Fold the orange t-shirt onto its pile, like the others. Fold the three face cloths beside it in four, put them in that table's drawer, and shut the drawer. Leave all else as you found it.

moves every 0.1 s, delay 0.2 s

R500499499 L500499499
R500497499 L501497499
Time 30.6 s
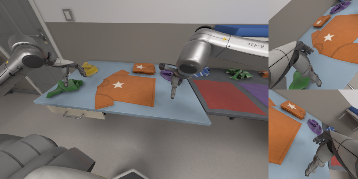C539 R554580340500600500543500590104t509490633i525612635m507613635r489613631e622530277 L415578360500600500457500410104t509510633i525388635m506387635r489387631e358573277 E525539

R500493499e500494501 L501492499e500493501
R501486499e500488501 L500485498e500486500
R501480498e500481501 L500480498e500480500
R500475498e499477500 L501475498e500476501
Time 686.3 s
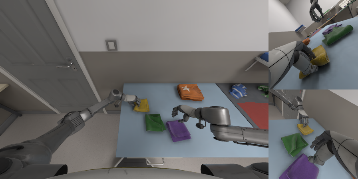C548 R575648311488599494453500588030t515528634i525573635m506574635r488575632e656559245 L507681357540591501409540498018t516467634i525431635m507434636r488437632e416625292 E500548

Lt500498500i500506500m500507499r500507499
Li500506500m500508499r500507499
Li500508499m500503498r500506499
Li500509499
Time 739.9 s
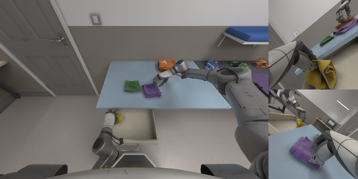C548 R554641382474596494405473483028t515529634i525573635m506573635r489574631e608569316 L467654318500580560500560420004t516462635i527442637m507441638r489447632e424642194 E500548

L499505484499501500500t503476491
L499505484497500500500t503476491
L499505485495500499500t503476491
L500506486494500499500t503476491
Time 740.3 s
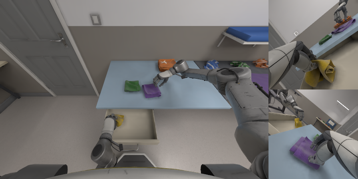C548 R554641382474596494405473483028t515529634i525573635m506573635r489574631e608569316 L467657311500581558500558419004t516462635i527442636m507441638r489447632e425638185 E500548

L500507487494500500500t503476491
L499508489493500500500t503476491
L499509490491500500500t503475491
L499510492490500500500t503475491
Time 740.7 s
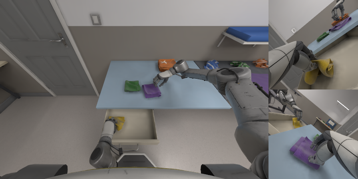C548 R554641382474596494405473483028t515529634i525573635m506573635r489574631e608569316 L468660306500585552500552415004t516462635i527442636m507441638r489447632e425637182 E500548

L499511494490500500500t503475491e493504511
L500510495491500500500t503475491
L500508496492500500500t503475491
L500504498t503475491
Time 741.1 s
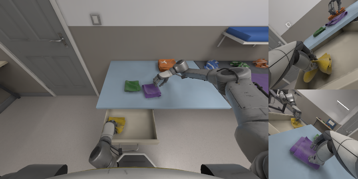C548 R554641382474596494405473483028t515529634i525573635m506573635r489574631e608569316 L467665302501592540500540408004t516462635i527443636m507441638r489447632e422637184 E500548

L500501499t503475491
Lt503475491
Lt503475491
Lt503475491
L499502501t503475491
L499505503499500501500t503475491
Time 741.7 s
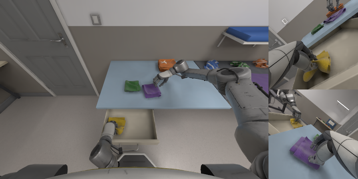C548 R554641382474596494405473483028t515529634i525573635m506573635r489574631e608569316 L468667301501594535500535406004t516463635i527443636m507441638r489448632e422638186 E500548

L500508505t503475491
L500509507499500500500t503475491
L500508509t503475491
L500507510501500500500t503475491
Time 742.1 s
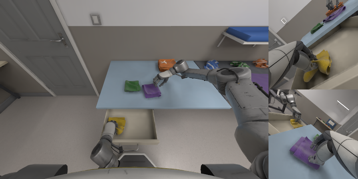C548 R554641382474596494405473483028t515529634i525573635m506573635r489574631e608569316 L468669303500594534500534406004t516463635i527443636m507441638r489448632e422639189 E500548

L500506510503500500500t503475491
L501505510505500500500t503475491
L501504511507500500500t503475491
L500504512507500500500t503475491
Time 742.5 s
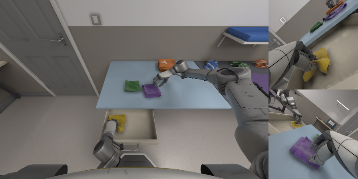C548 R554641382474596494405473483028t515529634i525573635m506573635r489574631e608569316 L468672308500593536500536407004t516463635i527443636m507441638r489448632e424641191 E500548

L500504512507500500500t503475491e503503506
L500503513506500500500t503475491e503503507
L499503513506500500500t503475491e505503506
L500502512505500500500t503475491
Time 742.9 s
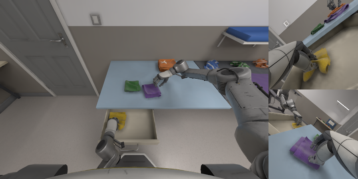C548 R554641382474596495405473483028t515529634i525573635m506573635r489574631e608569316 L468674314499589545500545411004t516462635i527443636m507441638r489448632e426642193 E500548

L500503512505500500500t503475491e502504508
L500503512505500499500t503475491e498504511
L499502513505500499500t503475491e495504513
L499502513505500500500t503475491e494504514
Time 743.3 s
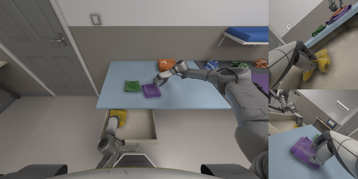C548 R554641382474596495405473483028t515529634i525573635m506573635r489574631e608569316 L469675319499586551500551414004t516462635i527443636m507441638r489447632e426643196 E500548

L499502513505500500500t503476491e497504513
L499502513505500500500t503476491
L499502511504500500500t503476491
R499499499 L499502508503500500500t503476491
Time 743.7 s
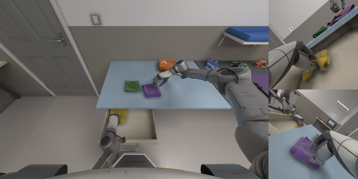C548 R554641382474596495405473483028t515529634i525573635m506573635r489574631e608569316 L469675325500582557500557418004t516462635i527442636m507441638r489447632e426645201 E500548

L499502506t503476491
Lt503476491
Lt503476491
Lt503476491
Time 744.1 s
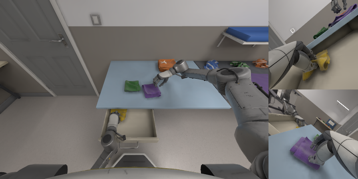C548 R554641382474596495405473482028t515529634i525573635m506573635r489574631e608569317 L469675329500580560500560420004t516461635i527442636m507440638r489447632e426645203 E500548

Lt503476491
L498501500499500500500t502482493i496510496m499508495r500498500
L498501500498500500500t500495498i498498499m500498497r500489500
L498500500497500500500t499507499i498489499m500490497r500485500
L499499499495500500500t499509499i499486499m500489498r500487499
L499498498494500500500t498511500i499489499m499490499r500491499
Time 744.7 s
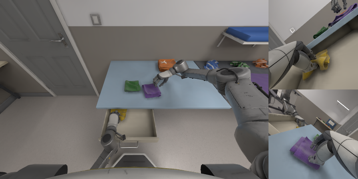C548 R554641382474596494405473483028t515529634i525573635m506573635r489574631e608569316 L469675328500581558500558419007t517461634i526439637m507437637r489441632e426645203 E500548

L500499498494500500500t499506500i500493499m500495500r500494500
L500499498496500500500t500502500i500499500m500499500r500496500
L499499499497500500500t500499500i500501500m500501500
Li500499500m500499500
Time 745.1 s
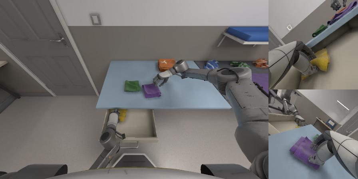C548 R554641382474596494405473483028t515529634i525573635m506573635r489574631e609568316 L468675328500585552500552415028t515471634i524427635m506427635r489430631e425645204 E500548

L500499499t501493499i500502499m500501499r500503500
Lt501487497i500505499m500503499
Lt502482495i499508498m500505499
Lt501487496
